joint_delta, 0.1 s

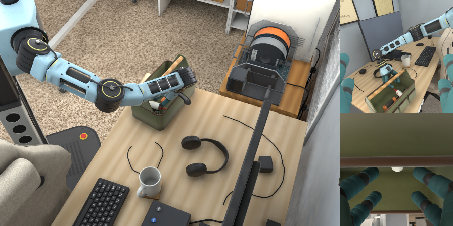R joints 60 44 -68 58 -79 91 -25, 499 -272 108, -28 43 -86, -83 -55 0, 41, tips 19 -29 131, 19 28 131, -19 28 131, -19 -29 131. L joints 53 28 -16 80 -56 92 -155, 501 117 471, -20 -98 -7, -96 21 -18, 112, tips 19 66 131, 19 -66 131, -19 -66 131, -19 66 131. Torso joints 750. Camera 156 -1197 1298, 23 56 -80, 93 -38 0

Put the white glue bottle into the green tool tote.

R545512510497508555508501t500500500i500501500m500500500r500500500
